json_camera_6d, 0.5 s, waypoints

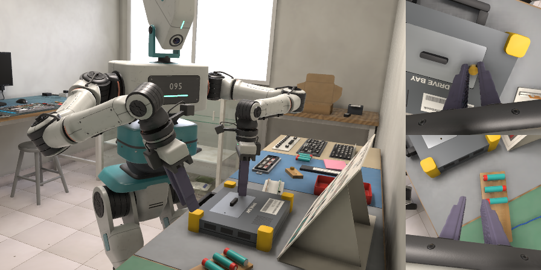R -32 152 829, 32 85 42, 51 23 -83, 28. L 125 177 1160, -5 97 22, -1 -23 97, 17. Base. Camera 492, 5 -97 -23
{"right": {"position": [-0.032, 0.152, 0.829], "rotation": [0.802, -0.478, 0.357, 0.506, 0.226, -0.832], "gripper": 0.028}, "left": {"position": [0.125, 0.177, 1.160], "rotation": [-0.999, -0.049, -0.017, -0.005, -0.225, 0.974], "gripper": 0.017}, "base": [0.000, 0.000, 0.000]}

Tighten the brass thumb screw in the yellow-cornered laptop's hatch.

{"right": {"position": [-0.032, 0.152, 0.829], "rotation": [0.802, -0.478, 0.358, 0.506, 0.226, -0.832], "gripper": 0.028}, "left": {"position": [0.125, 0.177, 1.161], "rotation": [-0.460, -0.227, 0.858, 0.886, -0.061, 0.459], "gripper": 0.012}, "base": [0.000, 0.000, 0.000]}
